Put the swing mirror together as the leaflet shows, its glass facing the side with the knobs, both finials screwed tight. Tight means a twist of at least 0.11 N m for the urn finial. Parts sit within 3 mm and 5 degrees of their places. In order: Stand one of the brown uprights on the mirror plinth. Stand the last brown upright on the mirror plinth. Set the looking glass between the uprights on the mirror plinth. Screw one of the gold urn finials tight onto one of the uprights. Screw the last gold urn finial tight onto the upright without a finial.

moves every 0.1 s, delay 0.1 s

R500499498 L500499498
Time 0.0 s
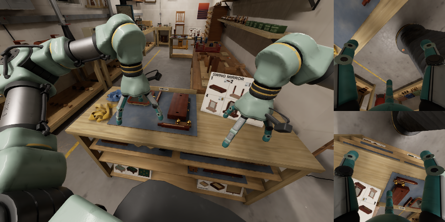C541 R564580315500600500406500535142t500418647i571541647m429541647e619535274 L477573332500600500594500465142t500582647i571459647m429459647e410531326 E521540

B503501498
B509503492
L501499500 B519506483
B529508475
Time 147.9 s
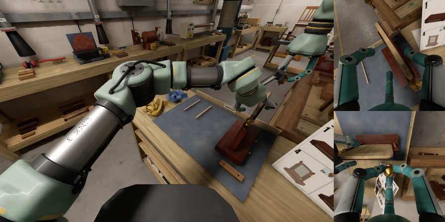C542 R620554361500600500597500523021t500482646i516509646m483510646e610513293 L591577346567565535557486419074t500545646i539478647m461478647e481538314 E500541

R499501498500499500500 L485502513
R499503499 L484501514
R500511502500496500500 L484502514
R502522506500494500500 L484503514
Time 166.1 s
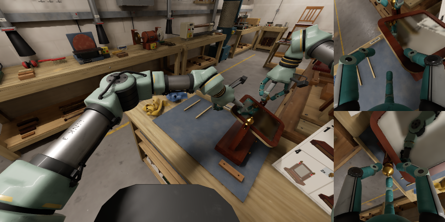C542 R623583369500600500402500519037t500473647i523513647m477513647e615533299 L576586360567565536557486419074t500545646i539478647m461478647e469546319 E500541

R498499498500433500500
R499499497499434500500
R498498498500434499500 Lt500500501
R498498498500434499500
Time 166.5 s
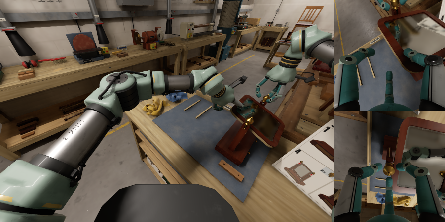C542 R623583369500600499418499442037t500473647i523513647m477513647e615532299 L576586360567565536557486419074t500545646i539478647m461478647e469546319 E500541

R498498498500433500500
R499498498499433500500 Lt500499500
R499498498500434500500
R499498498500434500500
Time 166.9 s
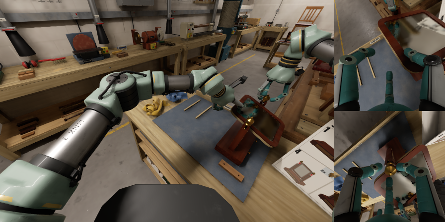C542 R623583369500600499485499401037t500473647i523513647m477513647e614531299 L576586360567565536557486419074t500545647i539478647m461478647e469546319 E500541

R498499497500434500500 Lt500499499
R498499497500433500500
R498499498500433500500
R499498498500434500500
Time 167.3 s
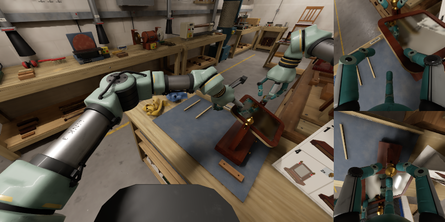C542 R623583368501600500560500420037t500473647i523513647m477513647e615530298 L576586360567565536557486419074t500545646i539478647m461478647e469546319 E500541

R499498498500434499500
R498498498500434499500
R498498498500433500500
R498498498499434500500
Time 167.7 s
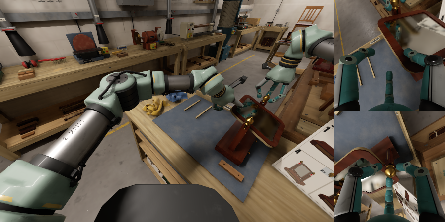C542 R623583369501600500598499478037t500473647i523513647m477513647e615529297 L577586360567565536557486419074t500545646i539478647m461478647e469546319 E500541

R499498498499437500500
R499499498500456500500
R498499498500477500500
R498499497
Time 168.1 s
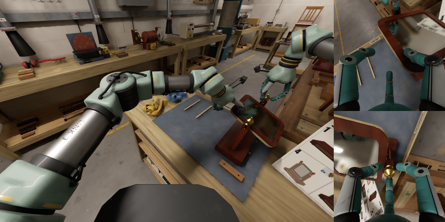C542 R623583369500600501586500552037t500473647i523513647m477513647e614528298 L577586360567565536557486419074t500545646i539478647m461478647e469546319 E500541

hold
hold
Lt500500501
hold
